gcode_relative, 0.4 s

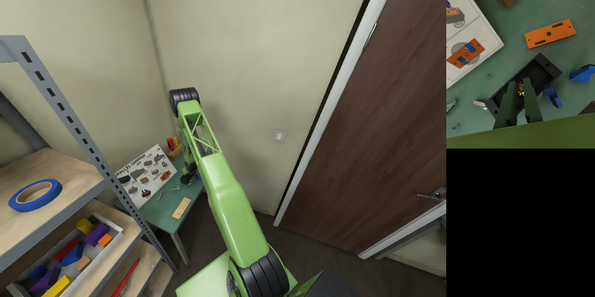R 887 -68 93, 58 5 -82, 9 -100 0, 12. Base. Camera 13 148 1002, 66 -43 -61, -54 -84 0

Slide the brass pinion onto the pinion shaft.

G91 G1 X-0.1 Y0.0 Z-0.3 A0.0 B0.0 C0.0 S27.5
